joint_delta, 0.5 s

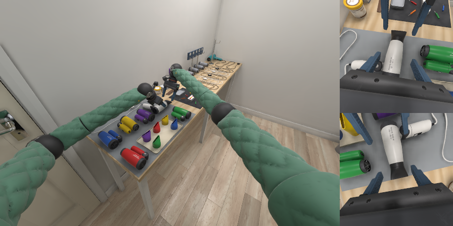R joints 72 9 -49 42 -107 105 -111, 1016 -62 876, -27 31 -91, 67 74 6, 77. L joints 63 28 -64 93 -130 65 14, 938 2 879, 54 -36 -76, -67 -74 -12, 83. Torso joints 607. Camera 153 -6 1380, 79 -7 -60, -8 -100 0

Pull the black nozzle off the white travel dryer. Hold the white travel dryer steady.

R475500489507498474499500 L485481491460484468488500
